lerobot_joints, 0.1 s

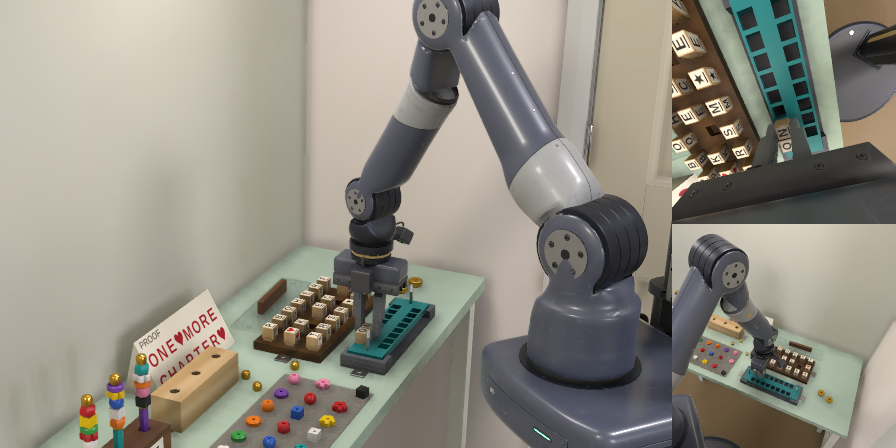R joints 71 48 101 1 31 -113, 193 -377 44, 0 0 -100, -67 75 0, 19. Torso joints 532. Base. Camera 940 1095 836, -40 -85 -35, -91 42 2
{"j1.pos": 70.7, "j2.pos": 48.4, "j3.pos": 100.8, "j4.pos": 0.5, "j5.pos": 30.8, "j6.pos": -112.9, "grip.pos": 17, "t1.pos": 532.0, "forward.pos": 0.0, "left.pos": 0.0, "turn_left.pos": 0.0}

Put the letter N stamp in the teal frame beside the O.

{"j1.pos": 70.6, "j2.pos": 48.4, "j3.pos": 100.8, "j4.pos": 0.5, "j5.pos": 30.7, "j6.pos": -112.8, "grip.pos": 31, "t1.pos": 531.9, "forward.pos": 0.1, "left.pos": 0.2, "turn_left.pos": 0.0}
